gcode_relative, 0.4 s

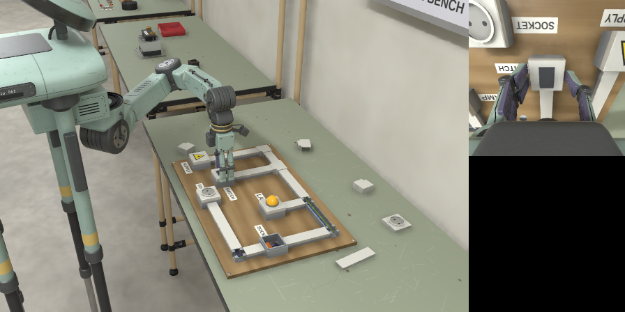R 530 -172 56, 0 0 -100, 17 99 0, 64. Base. Camera -81 -1289 876, 43 74 -52, 86 -50 0

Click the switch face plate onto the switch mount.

G91 G1 X0.0 Y-0.1 Z6.7 A0.0 B0.0 C0.0 S66.3
